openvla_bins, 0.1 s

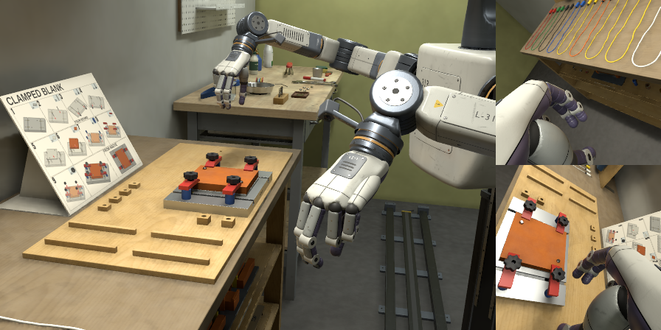R -38 -170 1552, -3 96 28, -55 22 -80, 60, tips 15 9 124, 24 84 125, 6 84 125, -9 40 66, -21 39 59. L 103 115 769, -6 96 27, 73 -14 67, 32, tips 15 -23 124, 23 -70 126, 6 -70 125, -10 -40 66, -22 -39 59. Base. Camera 494, 3 -96 -29

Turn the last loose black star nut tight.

done
